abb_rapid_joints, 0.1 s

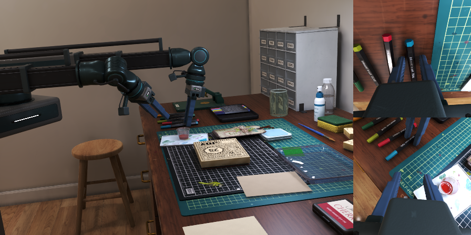R joints -40 103 117 37 -62 -58, 528 401 78, 2 71 -71, 100 -2 1, 40. L joints 39 117 147 3 -104 9, 526 549 15, -16 -19 -97, 75 -66 0, 25. Torso joints 508. Camera 1335 -531 381, -60 76 -25, 79 60 -7
T_ROB_R: MoveAbsJ [-40.4,102.9,116.6,36.5,-61.7,-58.1], vmax, fine, tool0;
T_ROB_R: g_MoveTo 39.8;
T_ROB_L: MoveAbsJ [39.4,117.3,147.0,2.5,-103.8,9.4], vmax, fine, tool0;
T_ROB_L: g_MoveTo 24.5;
Set_torso [507.7];

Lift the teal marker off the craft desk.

T_ROB_L: g_MoveTo 0.0;
